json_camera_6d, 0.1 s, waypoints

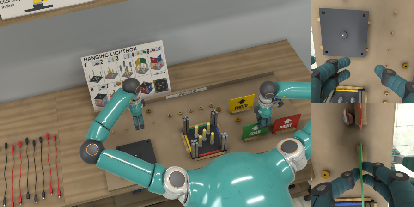R 480 90 1719, 8 63 77, 24 74 -63, 0, tips 0 -9 145, 12 6 146, -12 7 146. L -76 80 1678, 8 63 77, -23 -74 63, 40, tips 0 29 146, 12 -28 146, -12 -28 147. Base. Camera 1549, -8 -63 -77
{"right": {"position": [0.480, 0.090, 1.719], "rotation": [0.966, -0.240, 0.094, 0.245, 0.741, -0.626], "gripper": 0.000, "thumb": [0.000, -0.009, 0.145], "index": [0.012, 0.006, 0.146], "middle": [-0.012, 0.007, 0.146]}, "left": {"position": [-0.076, 0.080, 1.678], "rotation": [-0.970, 0.228, -0.089, -0.233, -0.744, 0.626], "gripper": 0.040, "thumb": [0.000, 0.029, 0.146], "index": [0.012, -0.028, 0.146], "middle": [-0.012, -0.028, 0.147]}, "base": [0.000, 0.000, 0.000]}

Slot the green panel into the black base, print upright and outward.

{"right": {"position": [0.476, 0.080, 1.707], "rotation": [0.970, -0.228, 0.089, 0.232, 0.740, -0.631], "gripper": 0.000, "thumb": [0.000, 0.004, 0.138], "index": [0.012, -0.006, 0.142], "middle": [-0.012, -0.002, 0.142]}, "left": {"position": [-0.077, 0.080, 1.678], "rotation": [-0.969, 0.235, -0.082, -0.233, -0.739, 0.632], "gripper": 0.040, "thumb": [0.000, 0.029, 0.146], "index": [0.012, -0.028, 0.146], "middle": [-0.012, -0.028, 0.147]}, "base": [0.000, 0.000, 0.000]}
